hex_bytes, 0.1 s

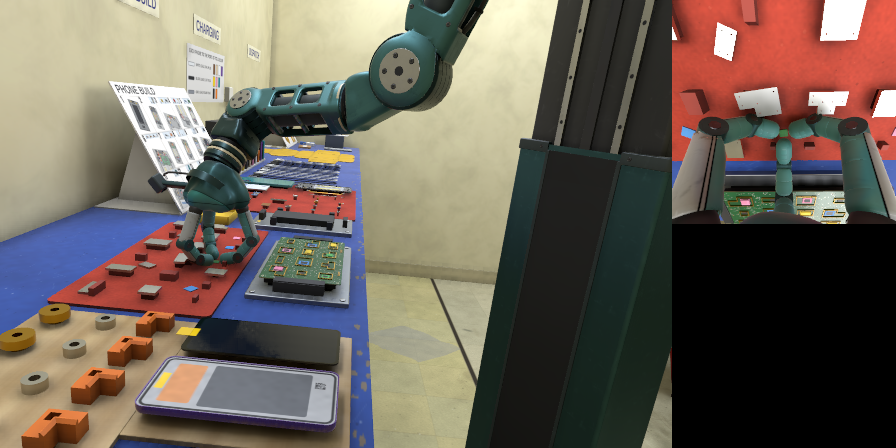R -169 259 687, 0 100 0, 54 0 84, 14, tips 0 -15 137, 13 8 137, -13 8 137. Base. Camera 262, 2 25 97, 100 -9 0

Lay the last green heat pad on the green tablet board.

800800800800800800F8080081A8007E77F380081A7F3800800800800
